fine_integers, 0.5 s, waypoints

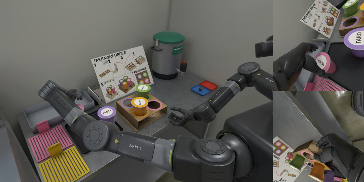R 488 -1 73, 92 39 -8, -3 -13 -99, 26, tips 15 27 124, 21 68 125, 4 67 126, -12 68 121, -27 70 109. L 645 491 161, 12 -7 -99, -84 53 -14, 96, tips 15 12 123, 21 -106 124, 4 -106 126, -13 -107 122, -28 -105 102. Base. Camera -142 514 748, 75 -35 -56, -42 -91 0
48827,-148,7301,-15026,8810,-9598,2582,1499,2666,12416,2132,6765,12549,440,6732,12551,-1215,6804,12130,-2727,7003,10920,64506,49148,16096,-14829,26839,-1789,9600,1539,1223,12299,2119,-10630,12401,392,-10617,12570,-1291,-10674,12168,-2811,-10461,10207,0,0,0

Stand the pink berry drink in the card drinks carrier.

48842,-112,7293,-15027,8808,-9601,2602,1490,2598,12494,2129,6771,12548,442,6750,12558,-1212,6810,12127,-2704,6971,10922,64486,49203,12377,-14844,26864,-1826,9600,1533,1233,12351,2126,-10677,12404,398,-10636,12567,-1285,-10678,12164,-2797,-10461,10222,6,19,2
